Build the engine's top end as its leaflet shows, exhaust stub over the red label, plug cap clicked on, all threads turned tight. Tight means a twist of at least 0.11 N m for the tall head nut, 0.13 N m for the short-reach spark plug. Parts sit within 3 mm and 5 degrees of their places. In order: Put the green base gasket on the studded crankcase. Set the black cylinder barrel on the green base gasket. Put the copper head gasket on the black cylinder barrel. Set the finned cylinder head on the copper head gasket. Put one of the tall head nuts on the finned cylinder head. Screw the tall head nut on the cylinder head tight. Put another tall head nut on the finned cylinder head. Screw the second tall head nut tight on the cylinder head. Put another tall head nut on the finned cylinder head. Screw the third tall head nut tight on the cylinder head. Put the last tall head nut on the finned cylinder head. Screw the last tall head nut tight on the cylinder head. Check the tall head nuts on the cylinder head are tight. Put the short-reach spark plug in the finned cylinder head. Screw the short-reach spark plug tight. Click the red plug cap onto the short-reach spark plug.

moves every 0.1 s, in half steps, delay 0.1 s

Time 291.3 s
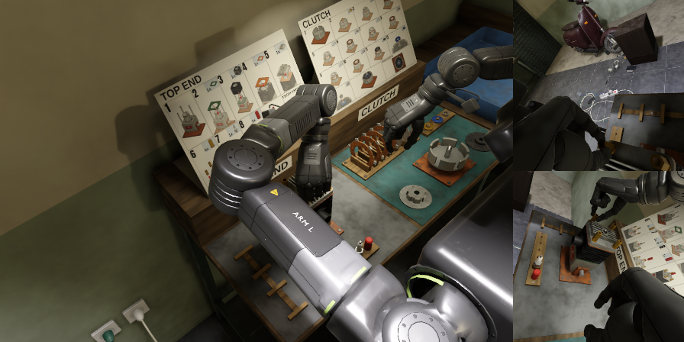C546 R569673428500600500401500485013t515527624i515567625m506543574r490540566l478540559e669620425 L509676395501600499520501598001t516465624i516442626m507455563r490457556l478458551e479613355

hold
L501498498503498502500t499486495i503515494
L500498497503494502500t499494498i501506498
L500498497502480501500t500501500i500499500
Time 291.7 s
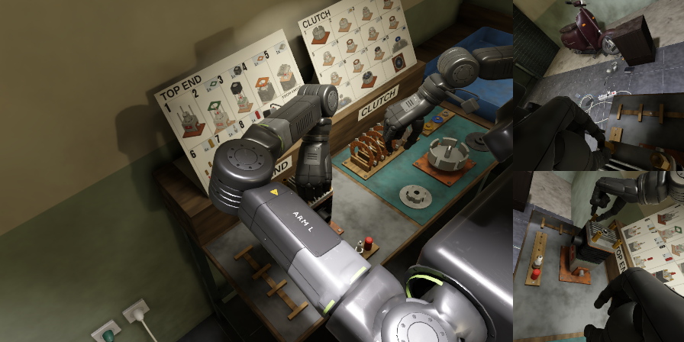C546 R569673428500600500401500485013t515527624i515567625m506543574r490540566l478540559e669620425 L509676395501600499520501598001t516465624i516442626m507455563r490457556l478458551e480613355

L498498499502460501500
L498498499502426501500t500502500i500499500e481506485
L498498499503394502500t500502500i500499500
L498498499502376501500t500504500i499497499e453500456
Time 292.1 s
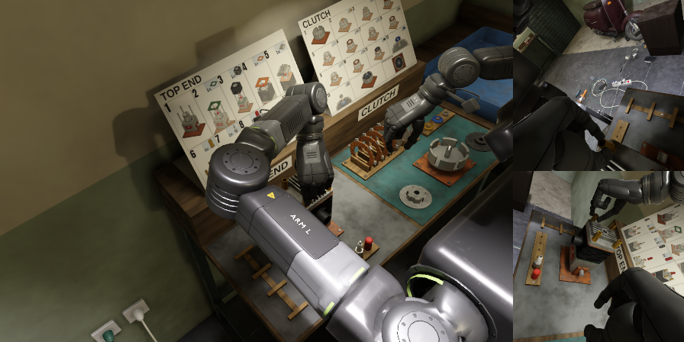C546 R569673428500600500401500485013t515527624i515567625m506543574r490540566l478540559e669620425 L509676395500600500487501599005t516467624i516439626m507455563r490457556l478458551e478614354

L497498498500372500500t500502500i499497499
L497498498500372500500e437498428
L498498499500370500500t500501500i500498500m500501505r500502504l500502504e435490414
L498498499502372501500t499501500m500501504r500501504l500501503
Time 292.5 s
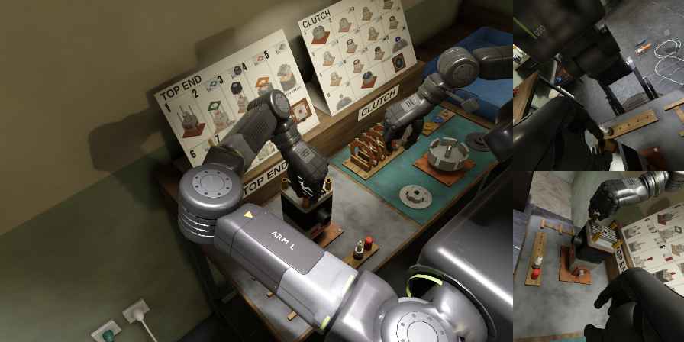C546 R569673428500600500401500485013t515527624i515567625m506543574r490540566l478540559e669620425 L509676395500600499418500557009t516469624i515436625m507455563r490457556l478458551e468615344

L498498499502372501500m500501508r500502507l501502506e446474400
L498498496503370500500m500500505l501500503e456464400
L498498496503372500500r500500504l500500503
L499498494503382500500m499500502r500500502l500500502e494422427
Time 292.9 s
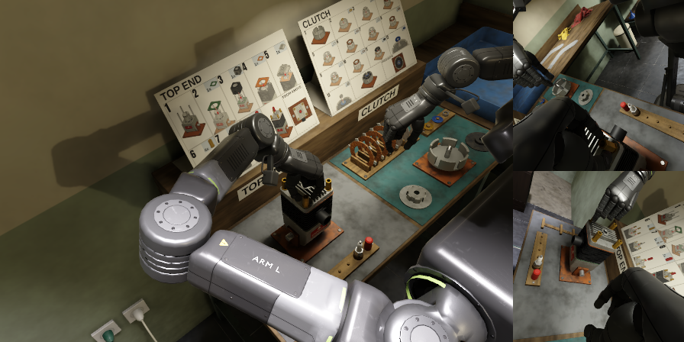C546 R569673428500600500401500485013t515527624i515567625m506543574r490540566l478540559e670620425 L509676396499600499403499476009t515470624i515435625m507456571r490460563l478460557e458610326

L501498496503392500500m499500502r500500502
L502496497503414500500m500500502e545384485
L502496497501442498500m500500502r500500502l501500501
L501498498500464500500m500500502r500500501
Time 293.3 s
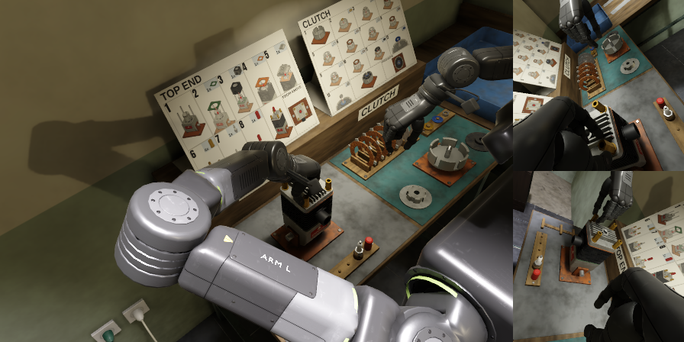C546 R569673428500600500401500485013t515527624i515567625m506543574r490540566l478540559e669620425 L509676395500600500437500422009t515470624i515435625m506456573r490460565l478460559e460593317

L498498499500476500500
L498498499500478500500
L497498498500480500500l500501500
L498500496500480500500
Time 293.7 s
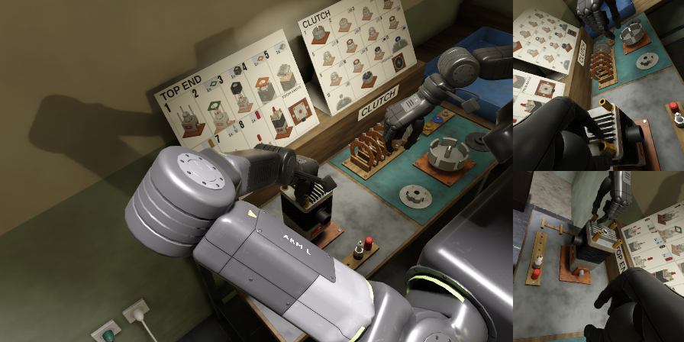C546 R569673428500600500401500485013t515527624i515567625m506543574r490540566l478540559e669620425 L509675396500600500452500412010t515471624i515435625m506457574r490460566l479460559e468582319

L498500496500480500500e545458517
L500498497500480500500e531470512
L501498496500480500500e516486505
L500498497500478500500
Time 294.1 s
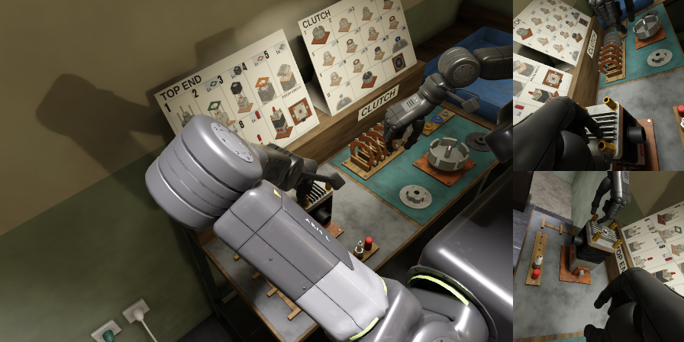C546 R569673428500600500401500485013t515527624i515567625m506543574r490540566l478540559e669620425 L509676395500600499463500407010t515470624i515435625m506457574r490460566l478461559e475574322

L500498497500478500500
L500498497500472500500
L497500498500450500500
L497498498502426501500e463548504
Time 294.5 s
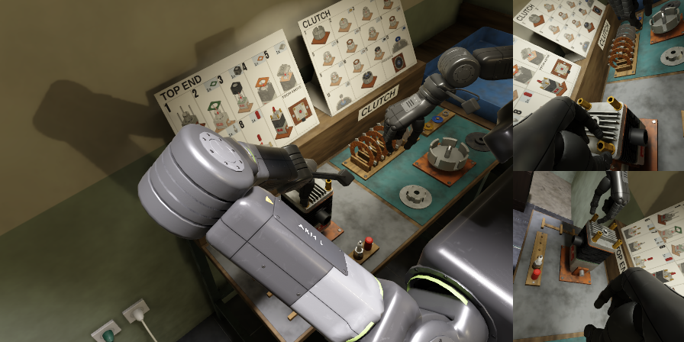C546 R569673428500600500401500485013t515527624i515567625m506543574r490540566l478540559e669620425 L509676395500600499479499402010t515470624i515435625m506457574r490460566l478461559e473576320

L497496500502406501500
L500496500502390501500e529504563
L501498498500378500500e557490586
L501498498500372500500e566498595
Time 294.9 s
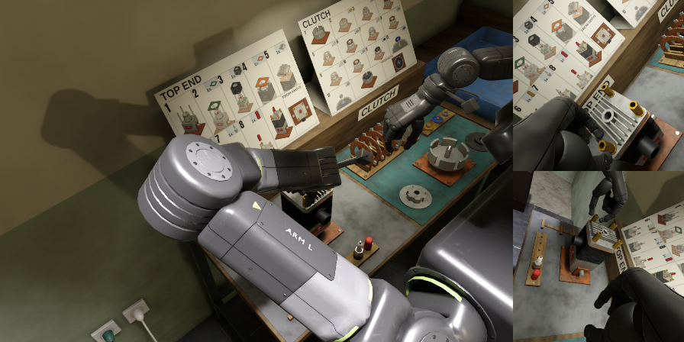C546 R569673428500600500401500485013t515527624i515567625m506543574r490540566l478540559e669620425 L508675395500600500540500408010t515470624i515435625m506457574r490460566l478461559e470583325

L501500498500370500500e537544595
L499500494500368500500e520580592
L498502493497368500500
L498502493497370500500e547538570
